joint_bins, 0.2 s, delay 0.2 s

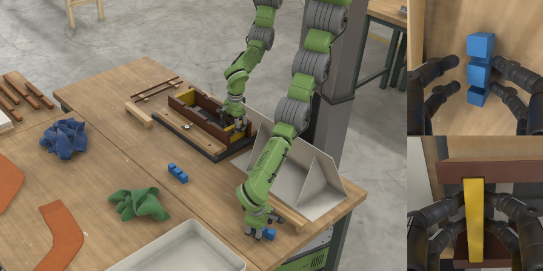R joints -42 -46 60 80 142 115 -101, 278 -24 72, 0 -1 -100, 26 -96 1, 12, tips 19 -14 146, 18 13 145, -18 13 145, -18 -14 145. L joints 35 36 3 37 136 125 -45, 424 445 34, -33 -23 -92, 75 52 -40, 38, tips 19 27 147, 18 -27 147, -18 -27 147, -18 27 147. Torso joints 826. Base. Camera 1103 1400 1273, -35 -72 -60, -90 43 1

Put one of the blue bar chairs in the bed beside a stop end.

128 128 128 128 128 128 128 0 128 128 128 128 128 128 128 128 128 128 128 128 128 128 128 128 129 127 129 77 128 128 128 128 128 128 128 128 128 128 128 128 128 128 128 128
